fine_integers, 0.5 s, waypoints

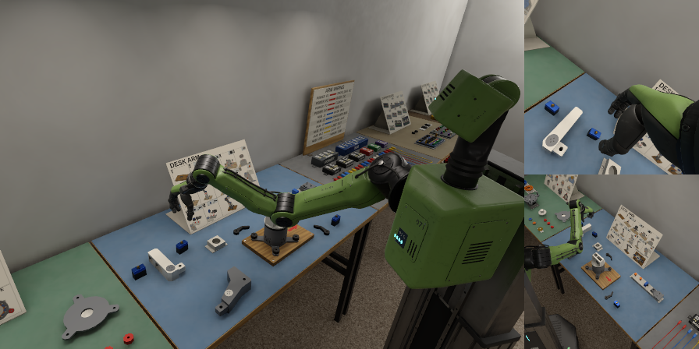R 610 -449 208, 0 1 -100, 59 -81 0, 53, tips 15 13 124, 23 81 125, 6 81 125, -10 40 66. Base. Camera 600 458 826, -24 -85 -46, -97 24 6
60996,-44864,20837,-29808,-9772,-80,5322,1515,1258,12410,2320,8071,12519,599,8089,12546,-988,4018,6610,0,0,0

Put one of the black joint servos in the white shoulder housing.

62183,-48051,14506,-29887,-9791,4,3885,1522,1899,12414,2370,7426,12521,597,7409,12547,-986,4018,6621,19,0,3
